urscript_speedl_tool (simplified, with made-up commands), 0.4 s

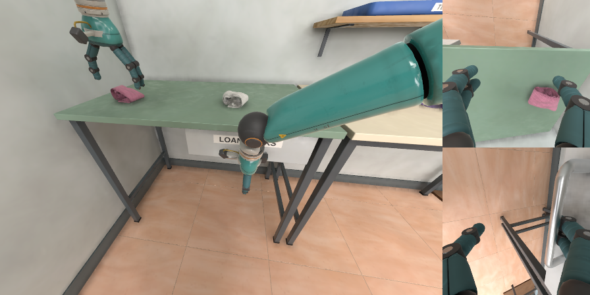R 83 361 355, 6 92 38, 14 -39 91, 100, tips 0 -59 145, 12 58 146, -12 58 147. L -317 92 490, -13 98 16, -98 -15 12, 116, tips 0 67 145, 12 -66 146, -12 -66 147. Base. Head 9 36. Camera 359, 0 58 81, 100 0 0

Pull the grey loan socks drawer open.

right: speedl(in_tool([0.001, -0.011, -0.003, 0.00, 0.00, 0.00]), a=5)
right: rq_move(52)
right: set_thumb([0.000, 0.000, 0.000])
right: set_index([0.000, 0.000, 0.000])
right: set_middle([0.000, 0.000, 0.000])
left: speedl(in_tool([0.000, 0.000, 0.000, 0.00, 0.00, 0.00]), a=5)
left: rq_move(20)
left: set_thumb([0.000, 0.000, 0.000])
left: set_index([0.000, 0.000, 0.000])
left: set_middle([0.000, 0.000, 0.000])
set_base([0.000, 0.000, 0.000])
set_head([0.00, 0.00])
